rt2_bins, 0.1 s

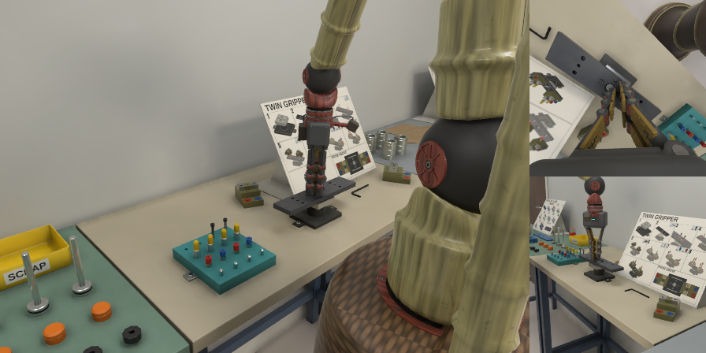R 420 -317 93, 1 -1 -100, -51 86 -1, 8. Camera -35 507 504, 55 -74 -38, -80 -60 1

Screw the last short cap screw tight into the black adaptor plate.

0 127 129 128 129 127 84 255
